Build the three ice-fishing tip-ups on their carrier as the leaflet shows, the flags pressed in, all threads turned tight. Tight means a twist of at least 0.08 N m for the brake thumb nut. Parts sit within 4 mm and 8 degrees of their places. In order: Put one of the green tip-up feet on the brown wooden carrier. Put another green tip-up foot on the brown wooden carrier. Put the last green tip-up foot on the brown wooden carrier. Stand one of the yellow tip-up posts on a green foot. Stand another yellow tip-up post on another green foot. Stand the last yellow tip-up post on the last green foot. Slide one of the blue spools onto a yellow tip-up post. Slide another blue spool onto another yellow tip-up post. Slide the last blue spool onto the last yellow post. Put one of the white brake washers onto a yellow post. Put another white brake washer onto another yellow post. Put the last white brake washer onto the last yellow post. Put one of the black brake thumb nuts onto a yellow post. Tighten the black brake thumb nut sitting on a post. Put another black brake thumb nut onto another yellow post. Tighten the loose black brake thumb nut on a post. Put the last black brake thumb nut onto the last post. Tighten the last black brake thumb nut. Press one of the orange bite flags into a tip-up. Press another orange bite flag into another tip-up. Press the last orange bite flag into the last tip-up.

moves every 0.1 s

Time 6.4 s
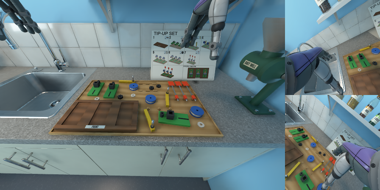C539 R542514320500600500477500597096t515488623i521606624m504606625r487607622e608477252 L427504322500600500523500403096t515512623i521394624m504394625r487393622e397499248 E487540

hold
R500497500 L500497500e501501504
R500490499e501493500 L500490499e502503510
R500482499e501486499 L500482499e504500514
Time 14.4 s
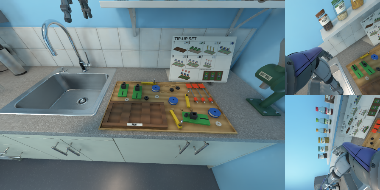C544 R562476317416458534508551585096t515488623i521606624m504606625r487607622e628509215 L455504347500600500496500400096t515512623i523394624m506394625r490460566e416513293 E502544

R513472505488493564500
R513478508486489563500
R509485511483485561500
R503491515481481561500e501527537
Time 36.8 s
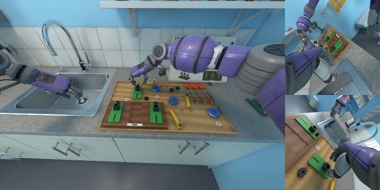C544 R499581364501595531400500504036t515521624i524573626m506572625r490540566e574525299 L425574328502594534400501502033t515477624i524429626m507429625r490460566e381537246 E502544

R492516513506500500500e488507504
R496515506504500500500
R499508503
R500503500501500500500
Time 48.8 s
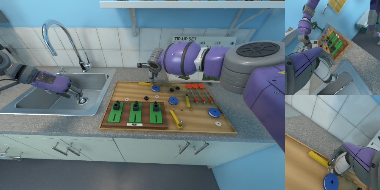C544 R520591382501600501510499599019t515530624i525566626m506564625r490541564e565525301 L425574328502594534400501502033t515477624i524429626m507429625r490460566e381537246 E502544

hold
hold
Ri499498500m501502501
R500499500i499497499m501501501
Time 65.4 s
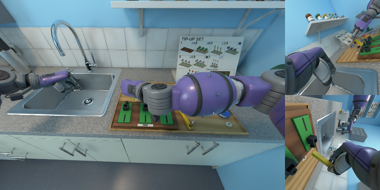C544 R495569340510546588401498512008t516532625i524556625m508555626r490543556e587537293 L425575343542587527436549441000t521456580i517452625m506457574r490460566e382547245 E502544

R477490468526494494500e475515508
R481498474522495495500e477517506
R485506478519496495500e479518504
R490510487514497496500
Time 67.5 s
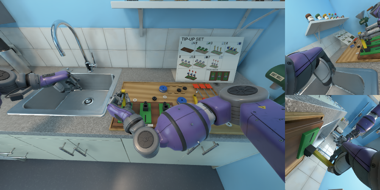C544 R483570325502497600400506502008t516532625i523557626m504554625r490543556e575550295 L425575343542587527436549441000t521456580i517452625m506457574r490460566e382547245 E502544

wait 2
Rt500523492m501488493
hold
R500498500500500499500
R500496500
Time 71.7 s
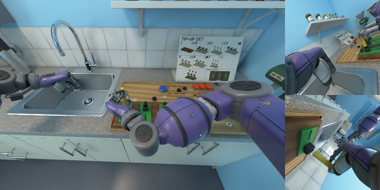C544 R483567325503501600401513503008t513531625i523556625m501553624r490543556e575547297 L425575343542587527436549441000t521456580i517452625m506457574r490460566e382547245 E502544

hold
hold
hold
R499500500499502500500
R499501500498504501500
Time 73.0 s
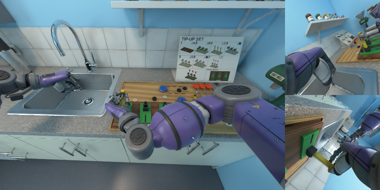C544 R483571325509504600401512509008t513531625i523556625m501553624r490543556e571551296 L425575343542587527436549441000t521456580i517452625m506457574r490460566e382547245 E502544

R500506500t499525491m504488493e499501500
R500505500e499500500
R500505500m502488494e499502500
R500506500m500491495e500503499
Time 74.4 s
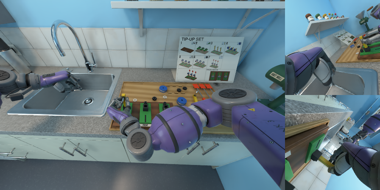C544 R483577325509503600401512509011t513530625i523557625m507555625r490543556e571553296 L425575343542587527436549441000t521456580i517452625m506457574r490460566e382547245 E502544

R500501500500500500500t500499500i500502500m500502500
Rt500499500i500502500m500502500
Rt500496500i500506500m500507500r500499502
R500500499t501499500i500503500m500505500r500499504
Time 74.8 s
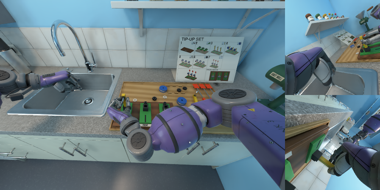C544 R483577325509504600401512509017t513528625i523560625m507559625r490543556e571553296 L425575343542587527436549441000t521456580i517452625m506457574r490460566e382547245 E502544

R499499493t501497499i500507500m500508500r500499505
R499499485498500500500t501500499r500499505
R498497475491500499500m499504500r500499505
R499496468483501499500t501501500r500499504e490499503
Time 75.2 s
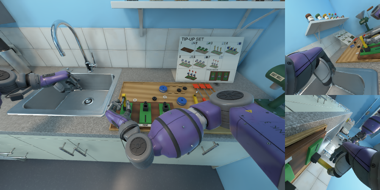C544 R482577319509509599401513508025t514526624i523567625m507566625r490541563e570555295 L425575343542587527436549441000t521456580i517452625m506457574r490460566e382547245 E502544

R500495468477501498500r500499503e491495504
R502495473474501498500e495494503
R505494476472500498500e501494502
R509495480472500499500i501500500e507494501
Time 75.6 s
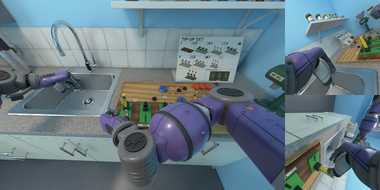C544 R483576306511544589402518503025t515527624i523567625m506567625r490540566e568552297 L425575343542587527436549441000t521456580i517452625m506457574r490460566e382547245 E502544

R515496485473501499500
R520497489472501499500
R524498495472500499500
R529500501472500499500
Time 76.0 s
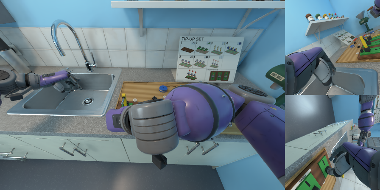C544 R491575300512576564402519496025t515527624i524567625m506567625r490540566e577549295 L425575343542587527436549441000t521456580i517452625m506457574r490460566e382547245 E502544

R532502506472501500500
R535503509472501501500
R540505509472500501500
R545509507473498502500
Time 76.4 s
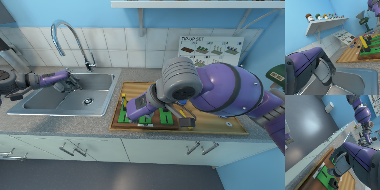C544 R507577302511595528402515489025t515527624i524567625m506567625r490540566e595548287 L425575343542587527436549441000t521456580i517452625m506457574r490460566e382547245 E502544

R549512504476498503500
R553513502480497504500
R555511500487495504500
R556509501493494504500
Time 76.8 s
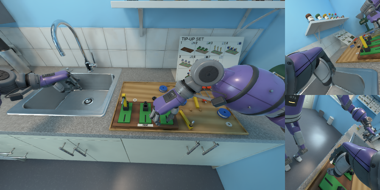C544 R529582302505600501402505481025t515527624i524567625m506567625r490540566e610550272 L425575343542587527436549441000t521456580i517452625m506457574r490460566e382547245 E502544

R555505505498495504500e527491466
R555501510501496503500e522488471
R548499512e515490479
R540501512e509494487
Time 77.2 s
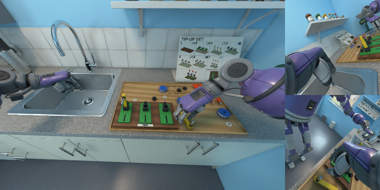C544 R551583306499600500403499476025t515527624i524567625m506567625r490540566e620546259 L425575343542587527436549441000t521456580i517452625m506457574r490460566e382547245 E502544

R527503510500499499500e504497494
R515505506
R506504503
hold
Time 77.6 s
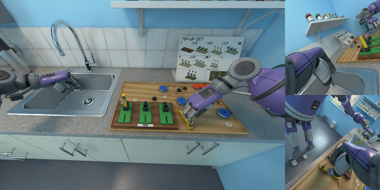C544 R559585308500600500403500475025t515527624i524567625m506567625r490540566e621546257 L425575343542587527436549441000t521456580i517452625m506457574r490460566e382547245 E502544

hold
hold
R499508500
R499518500
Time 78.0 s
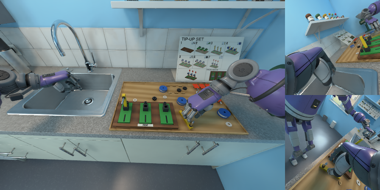C544 R559587308500600500403500475025t515527624i524567625m506567625r490540566e621546257 L425575343542587527436549441000t521456580i517452625m506457574r490460566e382547245 E502544

R499525501
R500526501t500503500i500497500m500498500
R500522500t500505500i500495500m500496500
R500514499i500495500m500496500
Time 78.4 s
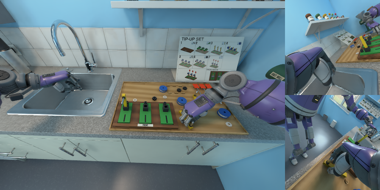C544 R559596309500600500403500475020t515529624i524564625m506565625r490540566e620550257 L425575343542587527436549441000t521456580i517452625m506457574r490460566e382547245 E502544

R500507500t500504500i500495500m500496500
R500502500t500504500i500495500m500496500
Rt500504500i500494500m500496500
R500500500t500499500i499498500m500496500
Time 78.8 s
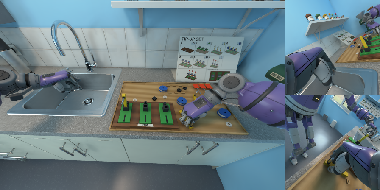C544 R559598308500600500403500475012t515533625i525559626m506560625r490540566e620550257 L425575343542587527436549441000t521456580i517452625m506457574r490460566e382547245 E502544

Rt500502499i499498499m500499500
Rt501510497i499495498m500497498r500500499
Rt502519494i499491497m500494497r500500497
Rt502523492i498489496m499491496
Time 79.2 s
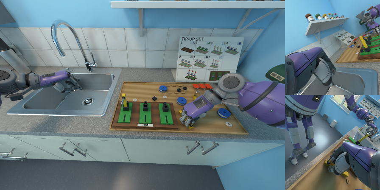C544 R559598309500600500403500475009t515534624i524558626m506559625r490540564e620550257 L425575343542587527436549441000t521456580i517452625m506457574r490460566e382547245 E502544

Rt502521492r500500497
Ri497489496r500500497e502490502
Re504482502
Ri498488496r500500497e504481502
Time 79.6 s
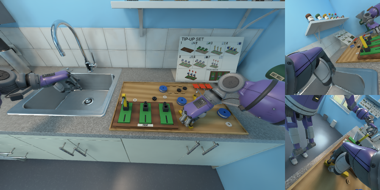C544 R559598309500600500403500475009t515535624i523558626m505559625r490540561e621547257 L425575343542587527436549441000t521456580i517452625m506457574r490460566e382547245 E502544

Re503483502
Rr500501497e502483503
Re502484502
Re501484503
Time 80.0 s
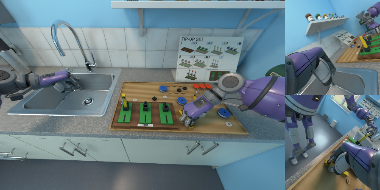C544 R559598309500600500403500475009t515535624i524558626m505559625r490541557e622539258 L425575343542587527436549441000t521456580i517452625m506457574r490460566e382547245 E502544

Rm500490495r500501499e501483503
R500498500500501500500e500484503
R500492500500502500500
R499483502499506502500r500501499
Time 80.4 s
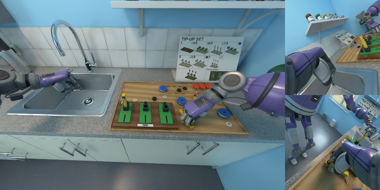C544 R559596309500600500403500476009t515535624i524558626m506559625r490542557e622533259 L425575343542587527436549441000t521456580i517452625m506457574r490460566e382547245 E502544

R497471504498514504500
R495461508498520507500
R491461511499523510500
R487466515500524512500
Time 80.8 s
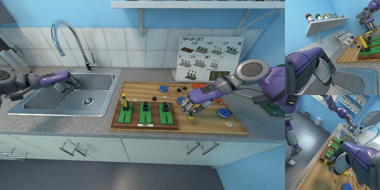C544 R555580313488599499401488507009t515535624i524558626m506559625r490543556e625531254 L425575343542587527436549441000t521456580i517452625m506457574r490460566e382547245 E502544

R484472518502524513500
R482477519503523514500e504496490
R480482517504523516500
R479485516504522517500
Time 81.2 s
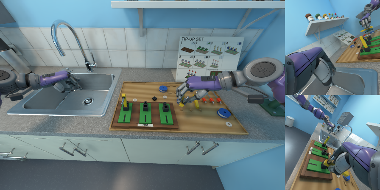C544 R548571320471595509412470536009t514535624i524558626m506559625r490543556e627529249 L425575343542587527436549441000t521456580i517452625m506457574r490460566e382547245 E502544

R478489514504521517500
R480490512505519516500
R486493507504514512500
R490496503502509508500
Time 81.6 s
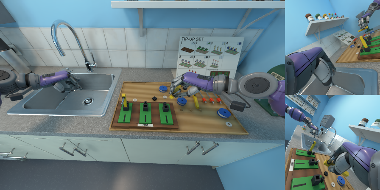C544 R539566326455585525435449556009t515535624i524558626m506559625r490543556e627530247 L425575343542587527436549441000t521456580i517452625m506457574r490460566e382547245 E502544

R492497503502507506500
R493497504502507506500
R492497503502507506500
R491497501501506507500
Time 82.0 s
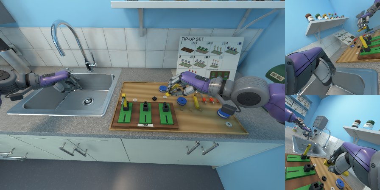C544 R535565327450580532445442560009t515535624i524558626m506559625r490543556e627529248 L425575343542587527436549441000t521456580i517452625m506457574r490460566e382547245 E502544

R491497500501505507500
R494497502502506506500
R494497503502507506500
R493497503502508507500
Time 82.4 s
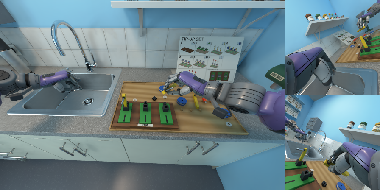C544 R532563328446575538456436563009t514535624i524558626m506559625r490543556e626538248 L425575343542587527436549441000t521456580i517452625m506457574r490460566e382547245 E502544

R490496502502509509500
R488495503503511511500
R485494503503513514500e486545501
R483493504504516517500
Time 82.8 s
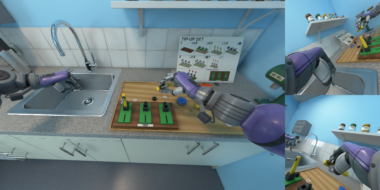C544 R526561330441563551480428566009t514535624i524558626m506559625r490543556e622554248 L425575343542587527436549441000t521456580i517452625m506457574r490460566e382547245 E502544

R481491503505518519500t504520493
R480492502504519521500
R481492500504518521500
R485494497504518521500
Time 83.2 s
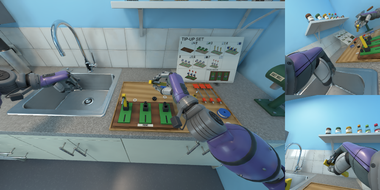C544 R518556331441541569520424562009t515535624i524558626m506559625r490543556e604583247 L425575343542587527436549441000t521456580i517452625m506457574r490460566e382547245 E502544

R491496494503518520500e439551480
R501500492503517520500e446540471
R509504492503515518500e455529465
R513507493502515518500e458522464
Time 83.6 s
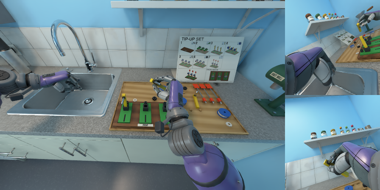C544 R520556328451523584555433550009t515535624i524558626m506559625r490543556e581601235 L425575343542587527436549441000t521456580i517452625m506457574r490460566e382547245 E502544

R512507494502514517500e459516468
R511507494502514517500e459512471
R512509494502515519500e460509476
R513509494502516520500e469505487
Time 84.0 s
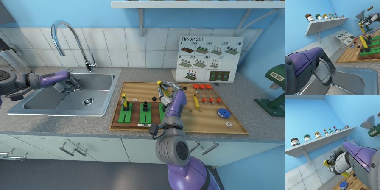C544 R526559326466509594581451534009t516534624i524558626m506558624r490543556e564606223 L425575343542587527436549441000t521456580i517452625m506457574r490460566e382547245 E502544

R512510495501516521500e480503500
R512510495501517522500t502521492i497488495m500492496e484501508
R511511495500517522500e484501513
R508512496500516522500e484500516
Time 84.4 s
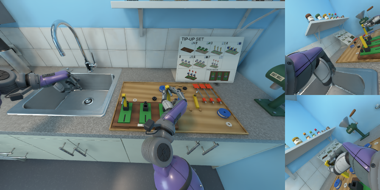C544 R532563324488501599597480511009t515534624i523558626m506558624r490543556e556607224 L425575343542587527436549441000t521456580i517452625m506457574r490460566e382547245 E502544

R507513497500515521500e484500518
R505511499500512517500e488499517
R502508500499508512500e493499514
R500503500499504506500e496499508
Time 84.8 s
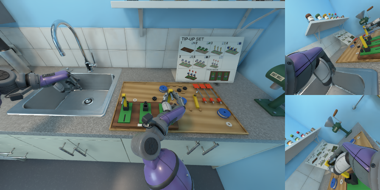C544 R534568323504500600600503496009t515534624i523558625m507558624r490543556e551607231 L425575343542587527436549441000t521456580i517452625m506457574r490460566e382547245 E502544

hold
hold
hold
R500500500500501499500
R499499500499502499500
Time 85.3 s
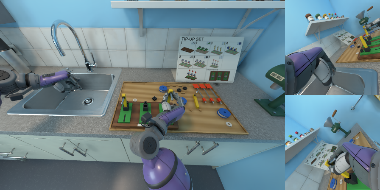C544 R534568323506500600600502494009t515534624i523558625m507558624r490543556e551606232 L425575343542587527436549441000t521456580i517452625m506457574r490460566e382547245 E502544

R499500500499502500500
R499501499499502500500t501521492m499492497
R499503499
R499504500500501500500
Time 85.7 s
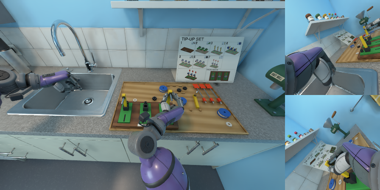C544 R534568323508501600600502492009t515534624i523557625m506559625r490543556e549606232 L425575343542587527436549441000t521456580i517452625m506457574r490460566e382547245 E502544

R500505500
R500506500
R500500500500500500500
hold
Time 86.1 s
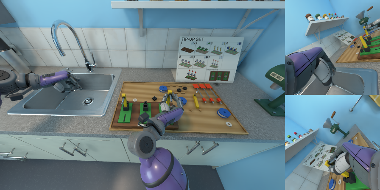C544 R534569323509501600600502491009t515534624i523557625m506559625r490543556e549606232 L425575343542587527436549441000t521456580i517452625m506457574r490460566e382547245 E502544

hold
hold
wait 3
R500498500
R500496500
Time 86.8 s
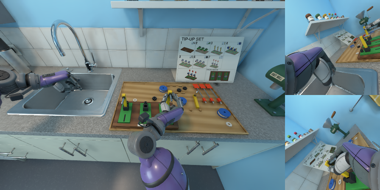C544 R534569323509501600600502491009t515534624i523557625m506559625r490543556e549606232 L425575343542587527436549441000t521456580i517452625m506457574r490460566e382547245 E502544

R500494501499499501500i499489496
R500495500
R500497500
hold
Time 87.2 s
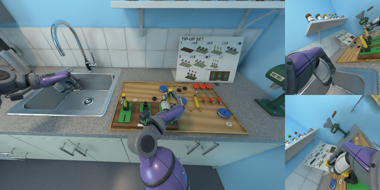C544 R534567323508502600600503492009t514534624i525557625m506559625r490543556e548606232 L425575343542587527436549441000t521456580i517452625m506457574r490460566e382547245 E502544

hold
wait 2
R500500499499501501500
R500501499499502501500
R500502500499502501500
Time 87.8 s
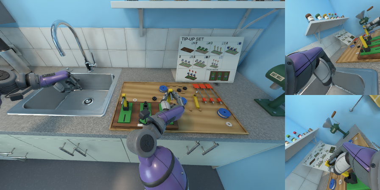C544 R534567323509503600600504491009t514534624i525557625m506559625r490543556e547606233 L425575343542587527436549441000t521456580i517452625m506457574r490460566e382547245 E502544

R500504500
R500505500
R500506500
R500506500
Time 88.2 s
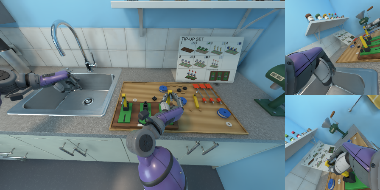C544 R534569323510503599599504490009t515534624i525557625m506559625r490543556e546606232 L425575343542587527436549441000t521456580i517452625m506457574r490460566e382547245 E502544

R500505500
R500500500
hold
R500500501
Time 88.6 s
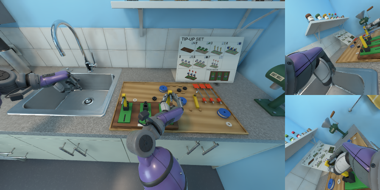C544 R534569323510503599599504490009t515534624i525557625m506559625r490543556e547606232 L425575343542587527436549441000t521456580i517452625m506457574r490460566e382547245 E502544

hold
hold
hold
R500498500
R500495500
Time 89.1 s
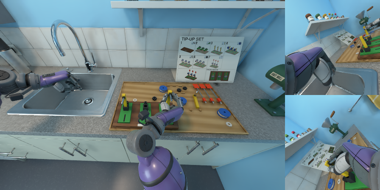C544 R534568323510504599599504490009t515534624i525557625m506559625r490543556e546606232 L425575343542587527436549441000t521456580i517452625m506457574r490460566e382547245 E502544

R499493500500500501500e500499506
R499494500e503499508
R500496500
hold
